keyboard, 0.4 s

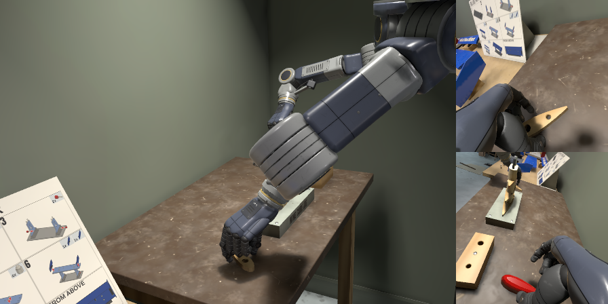R 183 409 1355, 22 95 -22, -71 0 -70, 36, tips 15 12 124, 15 82 126, 7 43 74, -10 41 66, -21 39 60. L 0 490 813, -7 99 15, 90 0 44, 27, tips 15 -18 124, 15 -75 125, 7 -43 74, -10 -40 66, -21 -39 60. Base. Camera 509, -2 30 95, 100 6 0

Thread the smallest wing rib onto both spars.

R> x1 L> f4 x9 thumb 0 -5 0 index 0 6 0
